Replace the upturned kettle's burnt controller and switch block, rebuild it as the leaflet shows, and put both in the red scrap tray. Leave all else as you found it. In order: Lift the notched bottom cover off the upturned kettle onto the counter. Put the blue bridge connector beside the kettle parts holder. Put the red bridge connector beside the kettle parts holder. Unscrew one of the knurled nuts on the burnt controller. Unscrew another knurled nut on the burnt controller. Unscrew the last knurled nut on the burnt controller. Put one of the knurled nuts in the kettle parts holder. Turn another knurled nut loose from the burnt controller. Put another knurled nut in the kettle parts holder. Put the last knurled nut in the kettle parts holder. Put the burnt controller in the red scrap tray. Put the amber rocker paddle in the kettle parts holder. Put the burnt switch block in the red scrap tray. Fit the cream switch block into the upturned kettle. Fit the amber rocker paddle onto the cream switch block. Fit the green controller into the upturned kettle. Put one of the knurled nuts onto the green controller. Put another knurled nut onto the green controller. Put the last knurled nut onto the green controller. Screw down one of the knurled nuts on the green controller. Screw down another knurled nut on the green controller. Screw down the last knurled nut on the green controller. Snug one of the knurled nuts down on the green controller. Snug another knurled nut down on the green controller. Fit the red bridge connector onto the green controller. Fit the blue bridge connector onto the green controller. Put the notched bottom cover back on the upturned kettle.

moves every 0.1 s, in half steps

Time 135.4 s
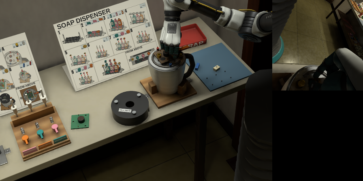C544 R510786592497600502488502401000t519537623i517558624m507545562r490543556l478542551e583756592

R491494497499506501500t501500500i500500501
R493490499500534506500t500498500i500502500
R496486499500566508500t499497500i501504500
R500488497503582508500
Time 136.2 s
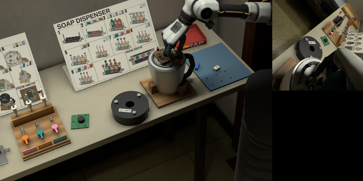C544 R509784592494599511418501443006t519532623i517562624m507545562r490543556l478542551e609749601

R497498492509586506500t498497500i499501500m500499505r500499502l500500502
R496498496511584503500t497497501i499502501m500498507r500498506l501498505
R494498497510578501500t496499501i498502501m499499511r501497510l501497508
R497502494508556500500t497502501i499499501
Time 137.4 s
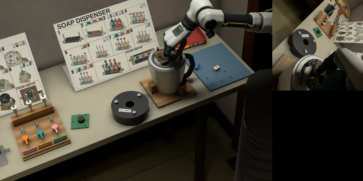C544 R510785592490598519414501450002t518535624i516561625m506544571r490540562l479539556e611756594

R503500500499404499500m500500497l500500498
R500500503497404500500m500500497r500500497l500500498
R497500503497402500500t495509497m500500497l500500498
R496498504499396501500i502487495m500500497r500501497l500501498
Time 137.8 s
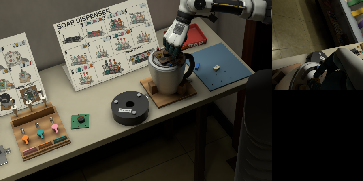C544 R511785592482598508464501407000t520538623i516558625m506544567r491540559l479539554e604749601

R493498504499390501500t497510497i502488496m500500497
R492498503499406501500
R490498499500444500500m500501497r499501499l500501499
hold
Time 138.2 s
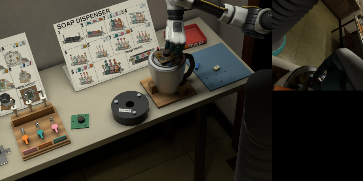C544 R511785592480598497515500401000t523542622i516557624m506545564r490541557l479540552e586755594

hold
R491498497t493506498r500501499l500501499
Rt493505499i501491497
R490496496t493501499i501494498m500500502r500500501l500500501
R490494496t493494501i500501500m500499507r500500504l501499504
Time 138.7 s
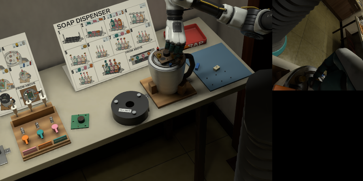C544 R511785592480598498516501401000t523541622i516557625m506545563r490542557l478541551e585755594

R490492496t492487502i499508501m500499506r500498508l501498507
R491486497t492486502i499509501m500499508l500499504
R493482496t492488501i499508500r500500504
R499482496500504500500t496495500i500503500m500500505r500500502l500500502
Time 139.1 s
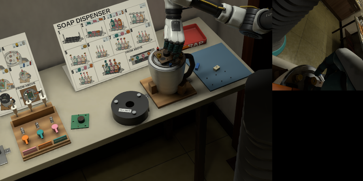C544 R509783592480598497516501401013t515527624i515566626m506543572r490540564l478540557e584755594

R501494496500532497500t499500500i499500500r500500502
R501506496499564493500t501502500i500499500
R501506496499582490500
R499500496497586492500i500499500
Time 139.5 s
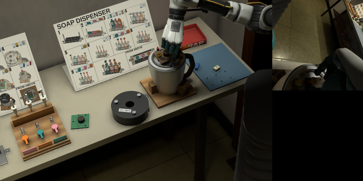C544 R509784592485599504480500402013t515527624i515566625m506544574r490540566l478540559e593753598

R497496494497588492500
R497498494496584493500
R497500494496556496500
R499506496497524500500
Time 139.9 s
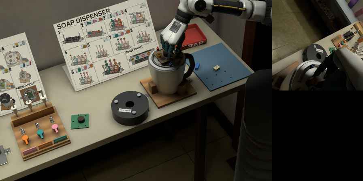C544 R509784592493600507432501427013t515527624i515566626m506544574r490540566l478540559e605749601

R499506499500506500500
R499504499501500499500t500505500i500495500
hold
R499500499
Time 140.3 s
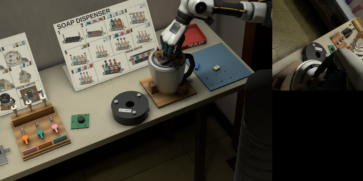C544 R509785592494600507431501428009t515530624i515564626m506544574r490540566l478540559e605750600

Rt501503499i501495498m500500499
Rt501508498i502491497m500500497r500500498l501500499
Rt501513496i502487496r500500497l501500497
Rt501513496i502488496m500500497
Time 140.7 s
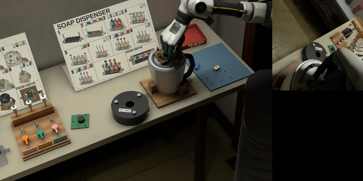C544 R509785592494600507431501428005t515532624i516560625m507544573r490540565l479540558e605750600

Rm500500497r500500497
Rt501513496m500500497r500500497l500500498
Rm500500497l500500498
Rt502520493i503481493m500500497r500500497l500500498
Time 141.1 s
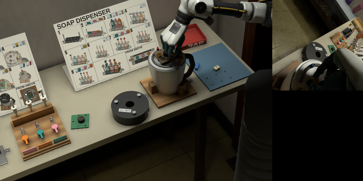C544 R509785592494600507431501428004t515533624i516559624m507544568r490540561l479540555e605750600

Rt504531486i506471486m500500497r500500497l500501498
R499500499501498499500t504533484i506469484m500500497l500501498
R499500499501490499500t504534484m500500497r500501498l500501498
R500500500501482501500i506469484m500500497
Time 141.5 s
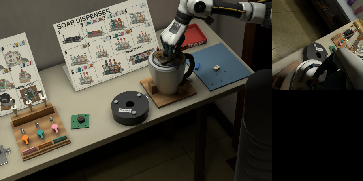C544 R509785592493600507434501425003t516533624i516558624m507544565r490540558l478541552e604751600

R501500499500478500500m500501498r500501499l500501499
R500500497501480499500r500501499l500501499
R500500497501480499500
R500500497500478500500
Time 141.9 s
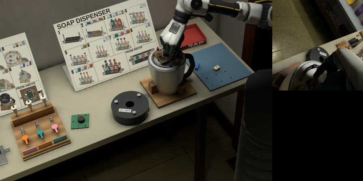C544 R509785592492599507445501417003t518534624i516559625m507545563r490541557l478542551e601752599

R500500497500478500500i506468483r499501499
R500500497500478500500
R500500497501478499500
R503500497501478499500t499533484r500501499
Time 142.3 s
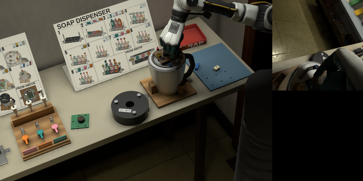C544 R509785592491599506456501410003t520534624i516559625m507545563r490542556l478542551e597753598

R503500497500480500500
R501500499500480500500t497532484i507468482
R499500499500478500500
R494500500500478500500
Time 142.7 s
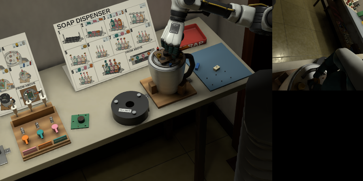C544 R510785592491599504471501404001t518535623i516557624m507545563r490543556l478542551e593754596

R494498500500480500500
R493498499500480500500
R493498499500480500500
R493498499500478500500
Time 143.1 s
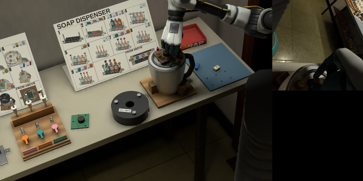C544 R510785592491600503485501401000t519536623i516557624m507545563r490543556l478542551e589755595

R493498499501478501500t497530486
R493498499501480501500
R493498499500480500500
R493498499500482500500
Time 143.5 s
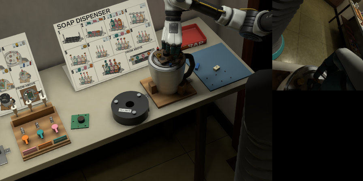C544 R510785592490600501499501400000t521536623i516557624m507545563r490543556l478542551e584756592

hold
Rt493529486i506468482
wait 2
Rt495517494i503481492
R494496497500504500500t500502500i500498500
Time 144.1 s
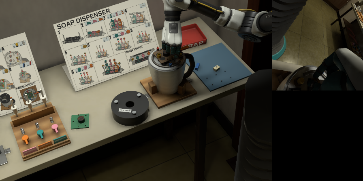C544 R510785592490600501501502400000t521536623i516558624m507545563r490543556l478542551e582756592

R493490499499534499500t500498500i499502500
R496488499497564494500t500497500i500504500
R497488497496582493500t499497499
R500492497494588492500
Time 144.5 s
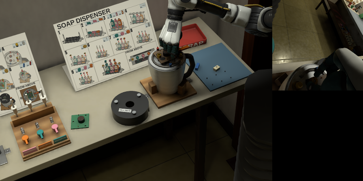C544 R509784592495600503465501406006t522532623i516562625m507545563r490543556l478542551e592754597

R500496497493588493500i500501500
R500498497494580494500t499498500m500500502r500499501l500499501
R499500496496552496500t498498501m500499503r500499502l500499502
R499504496499522499500t496498501i499502500m500498504r500499504l501498503
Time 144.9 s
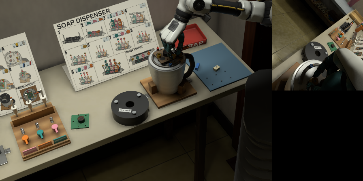C544 R509784592501600500423500437009t521530623i516563625m507545565r490542557l478541552e604750601

R497506497t495498501m500500503r500499503l501498506
R497506500501500499500t496503501i500497501m499500508r500499508l501498507
hold
R500500500t499500500i499500500
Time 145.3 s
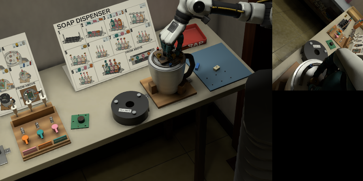C544 R509785592501600500421501438009t516530625i516563626m506544572r490540564l479539559e603751600

Rt499505498i500496498m500500501r500500501l500501500
Rt499503499i500497499m500500501r500500501
Rt499504500
Rt499501500i500501500
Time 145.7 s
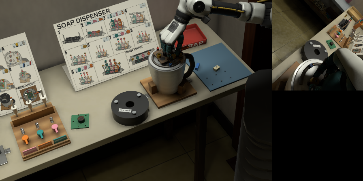C544 R509785592501600500421501438006t515531625i515561625m506544574r490540566l479540559e603751600

Rt500506498i501496498m500500499r500500499
Rt501511497i502490497m500500497r500500497l500500497
Rt501513496i502488496l501500497
Rm500500497r500500497
Rt502521492i503481492m500500497r500500497l501501498
Rt504532485i505471485m500500497l500500498
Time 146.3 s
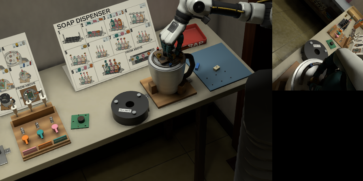C544 R509785592501600500421501438004t515533624i516559624m506544570r490540562l479540556e603751600

R500498497501496499500t504533485i505470485m500500497r500500497l500500498
R500498497501488499500i506470484m500500497r500500497l500500498
R500498497500482500500t505532485m500500497l500501498
R500498497500480500500m500500497r500501497l500501498
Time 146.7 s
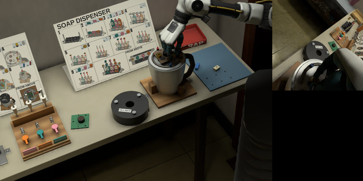C544 R509785592502600501425502434003t515534624i516559624m506544567r490540559l479540553e602752599

R499498499500480500500
R500498497500480500500i506470485m500500497l500501498
R500498497500480500500
R500498497500480500500m500501498r499501499
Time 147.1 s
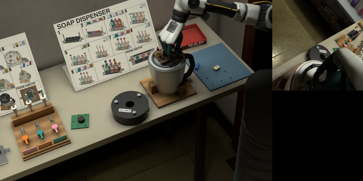C544 R509785592501600501436501423003t518534624i516559624m506544563r490541557l478542551e598753598

R500500497500480500500
R500500497501480499500
R501500496501480499500t500532484i506470484r500502499
R501500496500478500500
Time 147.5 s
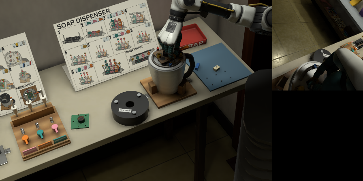C544 R509785592501600501447502415003t520534624i516559624m506545563r490542556l478542551e593754596

R501500496500478500500
R501500496500480500500
R501498496501480499500
R501498496501480499500t496531485
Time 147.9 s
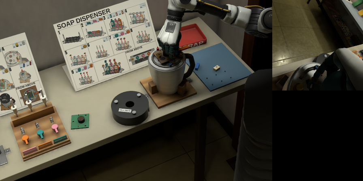C544 R509785592501600501460501408002t522535623i516559624m506545563r490543556l478542551e589755595

R503500494500478500500
R504498496500478500500
R503498497500478500500
R499498499500480500500
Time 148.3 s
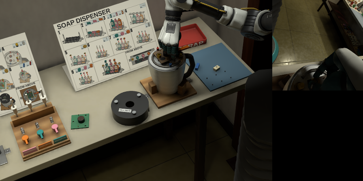C544 R510786592501600501474501403001t519535623i516557624m506545563r490543556l478542551e585756593

R494498500500480500500
R493498499503480500500
R493498499501484501500t497530486
hold
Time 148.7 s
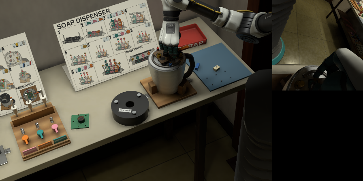C544 R510786592501600501487501401000t520536623i516557624m506545562r490543556l478542551e581757591

R493498499500498500500
hold
Rt495529486i506470484
Rt496522490i504477489
R493496499t498508497i501492497
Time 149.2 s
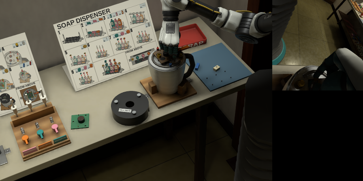C544 R510786592501600501488501401001t520536623i517558624m506545562r490543556l478542551e580757590

R493494499501506501500t500499500i500501500
R496490499500536506500t500497500i500503500
R499486499501566510500t499497500i500503500
R503486497504584513500
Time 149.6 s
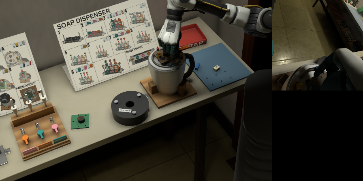C544 R509784592498600502459501409007t521532623i516562625m506545562r490543556l478542551e589755595

R504492496506588511500
R503496494507588510500
R500496492509586511500
R497496492510584510500
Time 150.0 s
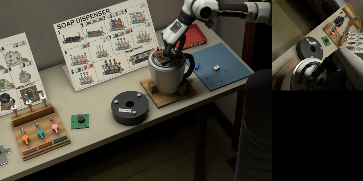C544 R510784592495599511414501448007t520532623i516562625m506545562r490543556l478542551e608750601

R496496493510584507500
R494498494513582504500
R496498496513578501500
R497500494508560500500t495501501i499499501m500499512r500497511l501497509
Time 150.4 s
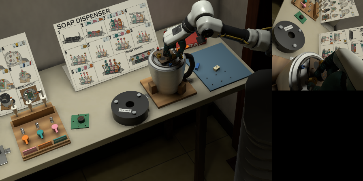C544 R509784592500598518400500501007t520532623i516562624m506545563r490543556l478542551e605769581

R499506496506532500500
R500508500504508499500t496502501i500498501m500499510
R501506501501496499500t499501500i500498500r500500502
R501502501501474499500t500505498i501494498m500500499r500500498l500501499
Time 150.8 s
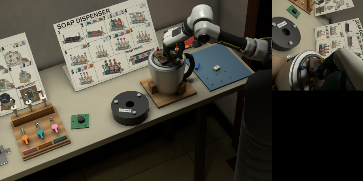C544 R509785592501598520400500506006t516532624i516561626m506543574r490540566l479539559e602774572

R501502499501442499500t500510497i501490497m500500497r500500497l501500497
R504502499500418500500t501512496i502488496r500500497
R504500499499408499500t500513496i502489496m500500497r500500497l501500497
R504500499499406499500t498512496m500500497r500500497
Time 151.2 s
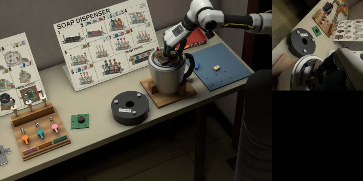C544 R509785592491598519412501452002t519535623i516560625m507544571r490540562l479539556e611757594

R504500499499406499500t496510497m500500497r500500497l500500498
R501500501499404499500m500500497r500500497l500500498
R500500503499402499500m500500497l500500498
R496498504499398501500t495507498i502488496m500500497r500501497l500501498
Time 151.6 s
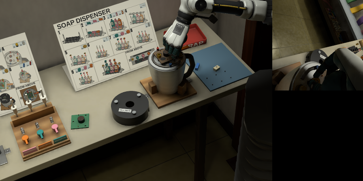C544 R511785592482598509460501408000t520538623i516558624m507544567r490540559l479539553e605749601

R494498506499390501500t495507497i502489496m500500497l500501498
R492498503497398500500t496508497m500500497
R492498500497436500500
R489496497i501491497m500501498r500501499l500501499
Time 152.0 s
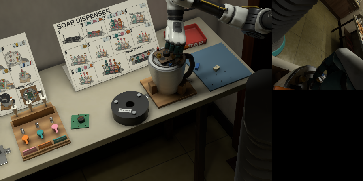C544 R511785592480598497515500401000t522541621i517557624m507544564r490541557l479540552e586755594

hold
R490496496501498501500t494504499
Rr499501499l500501500
hold
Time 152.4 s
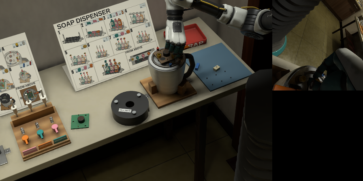C544 R511785592480598497516501401000t522540622i517557624m507545563r490542556l478542551e585755594

R490496496t497502500i500496499
Rt500500499i500501500r501499500l500499500
R490492496t500498500i500502500
R491486497t499496500i500504500
R493482496t498496500
